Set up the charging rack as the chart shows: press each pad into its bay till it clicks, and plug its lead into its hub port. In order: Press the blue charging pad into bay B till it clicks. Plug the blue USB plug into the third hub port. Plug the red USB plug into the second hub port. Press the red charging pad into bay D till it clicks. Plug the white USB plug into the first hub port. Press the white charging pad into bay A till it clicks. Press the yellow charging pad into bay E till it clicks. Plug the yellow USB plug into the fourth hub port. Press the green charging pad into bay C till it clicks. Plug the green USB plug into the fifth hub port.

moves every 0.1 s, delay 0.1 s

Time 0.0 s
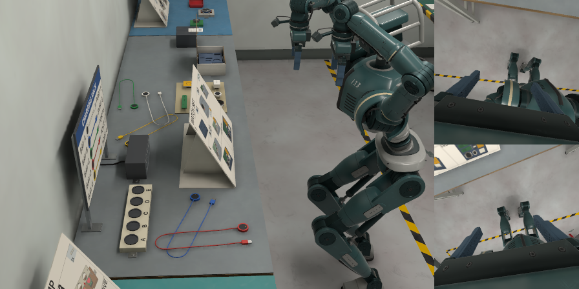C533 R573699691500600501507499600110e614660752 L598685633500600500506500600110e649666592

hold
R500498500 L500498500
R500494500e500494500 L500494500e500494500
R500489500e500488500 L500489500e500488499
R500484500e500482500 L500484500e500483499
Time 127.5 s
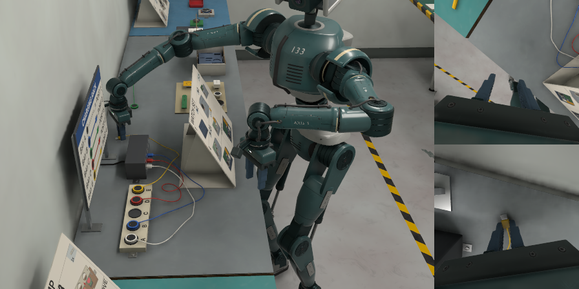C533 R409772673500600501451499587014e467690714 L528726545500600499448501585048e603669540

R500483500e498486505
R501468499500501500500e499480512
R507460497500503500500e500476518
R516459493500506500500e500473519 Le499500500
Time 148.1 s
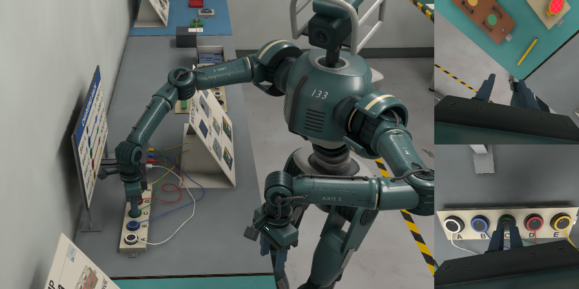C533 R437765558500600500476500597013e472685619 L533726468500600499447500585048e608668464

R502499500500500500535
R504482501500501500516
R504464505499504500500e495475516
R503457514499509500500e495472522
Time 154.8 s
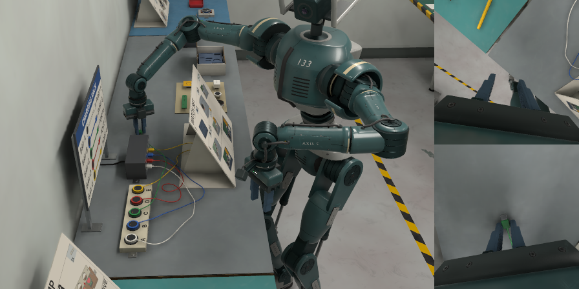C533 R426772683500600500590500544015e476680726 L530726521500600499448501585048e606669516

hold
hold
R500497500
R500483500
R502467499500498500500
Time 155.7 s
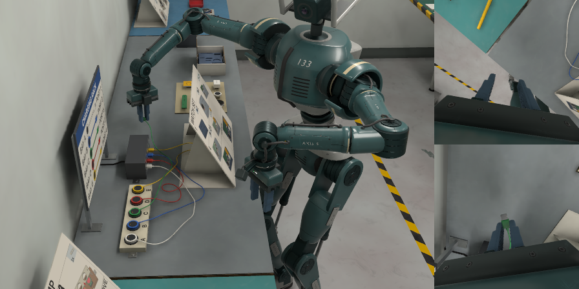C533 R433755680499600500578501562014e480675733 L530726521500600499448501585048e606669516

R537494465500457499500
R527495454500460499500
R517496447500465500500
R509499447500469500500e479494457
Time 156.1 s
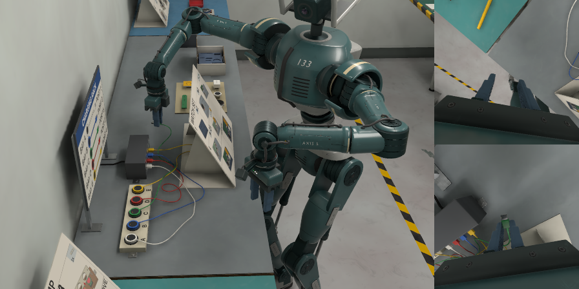C533 R447752663500600500526500597014e479673730 L530726521500600499448501585048e606669516

R504509459500478500500e484496463
R501520473500487500500
R499527488500494500500
R498526496
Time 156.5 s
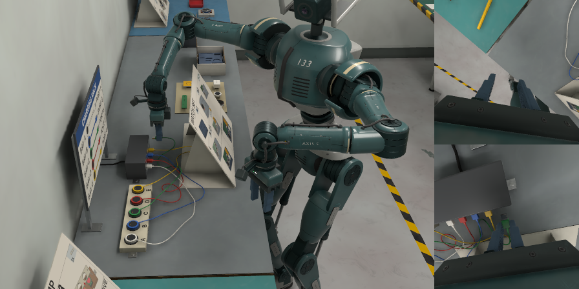C533 R449757647500600501497500600014e472672714 L530726521500600499448501585048e606669516

R499516500
hold
hold
R500500500
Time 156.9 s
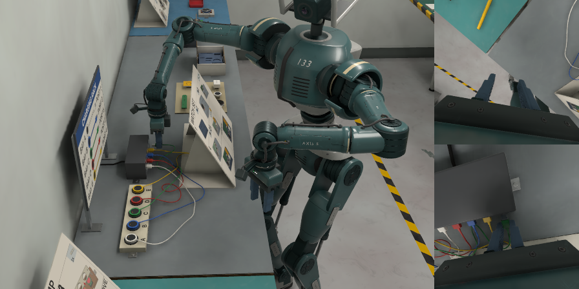C533 R449763647500600500496500600014e471676712 L530726521500600499448501585048e606669516

hold
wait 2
R496500500500499500500
R492500500499499499500
R493500499
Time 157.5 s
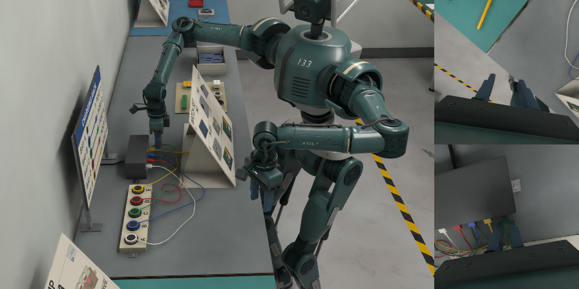C533 R447763647500600500496500600014e471676712 L530726521500600499448501585048e606669516

R495500499500500500500
R496499501
hold
R498500500
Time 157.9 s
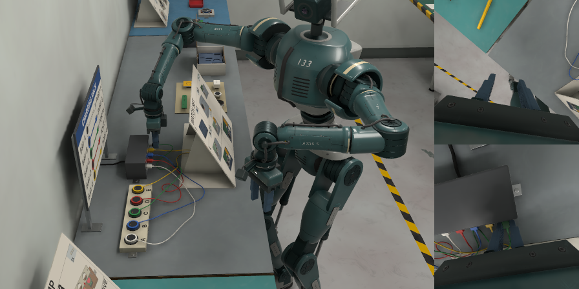C533 R446763647501600500495500600014e470676711 L530726521500600499448500585048e606669516

R498501498
R498501499
R497500500
hold
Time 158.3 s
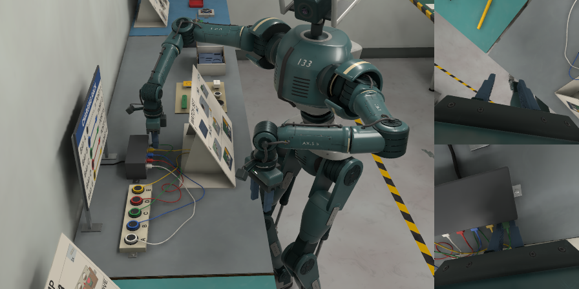C533 R445763647501600500495500600014e470676711 L531726521500600499448500585048e606669516

R497500500
hold
hold
R493500500
R490500500
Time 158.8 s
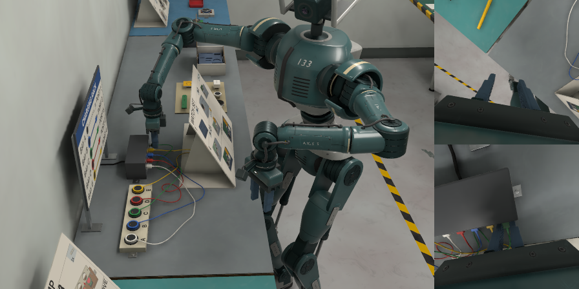C533 R445763647501600500495500600014e470677711 L531726521500600499448500585048e606669516

R489500500
R487500499
hold
R493500500
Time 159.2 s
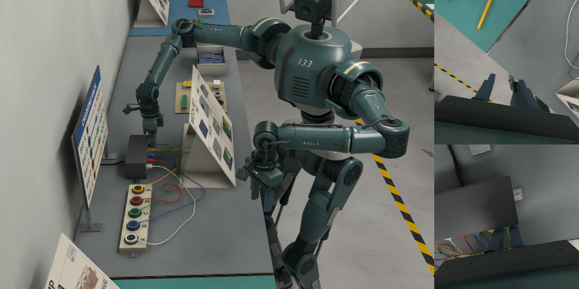C533 R443763647503600500495500600014e470677710 L531726521500600499448500585048e606669516

hold
hold
R498500500
R501500500
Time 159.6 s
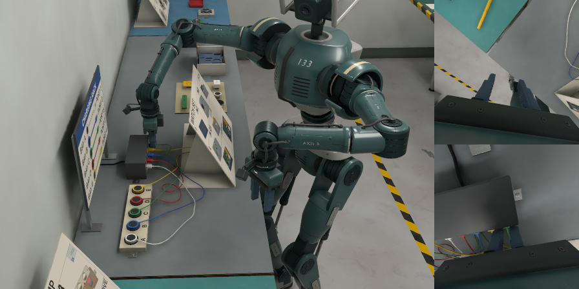C533 R443763647502600500495500600014e470677710 L531726521500600499448500585048e606669516

R502500500
hold
R502500500
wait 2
R502500500500500500510
hold
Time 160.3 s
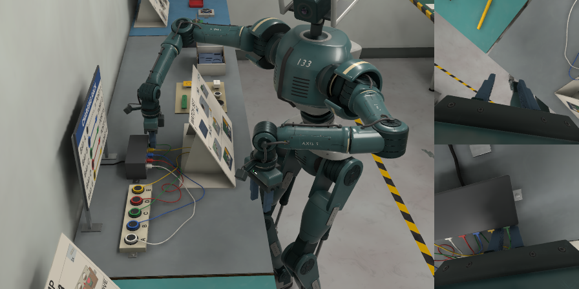C533 R443763647500600500496500600014e470677711 L530726521500600499448501585048e606669516

hold
hold
hold
hold
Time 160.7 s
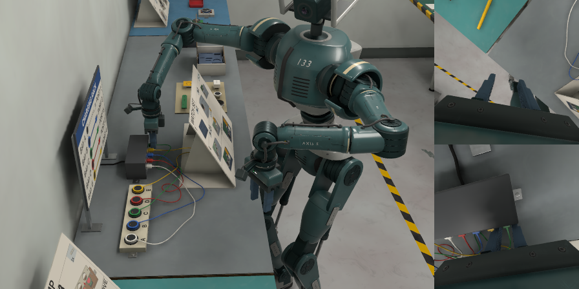C533 R443763647500600499496501600024e470677711 L530726521500600499448501585048e606669516

R502491500
R505474500e503486508
R506460502500500500540e505482513
R506455506500500500540e506482514
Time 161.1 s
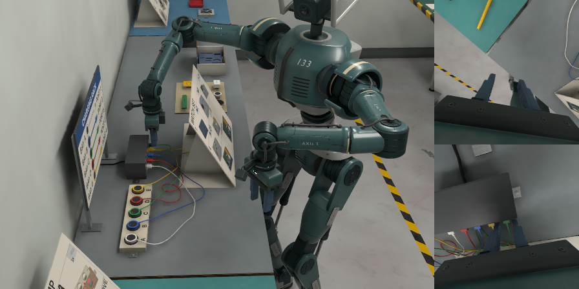C533 R444758647500600499495501600024e471674712 L530726521500600499448501585048e606669516

R502454514500500500540e509483520
R497454524500500500533e512486525
R493454531
R491455534
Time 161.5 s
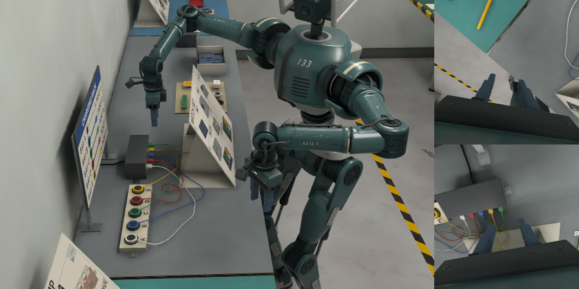C533 R445737653499600499496501600055e475667722 L530726521500600499448500585048e606669516

R491460532
R492467527
R495478518
R498491507
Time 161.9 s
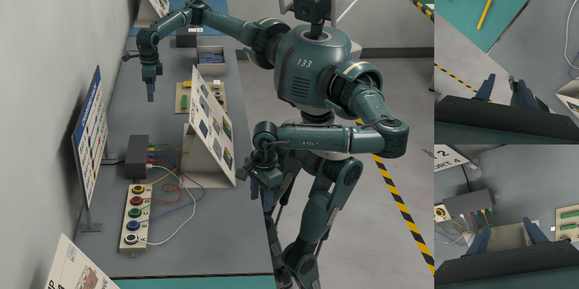C533 R441720667500600499496501600070e481665732 L530726521500600499448500585048e606669516

hold
hold
hold
hold
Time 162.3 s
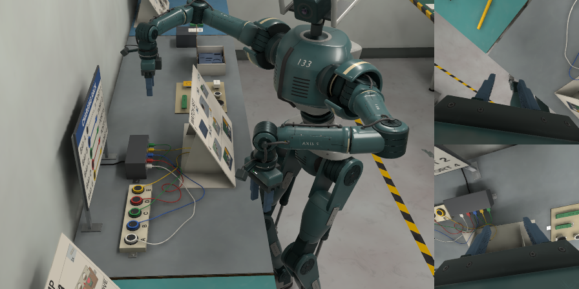C533 R441717669500600499496501600070e482665733 L530726521500600499448500585048e606669516

hold
hold
hold
hold
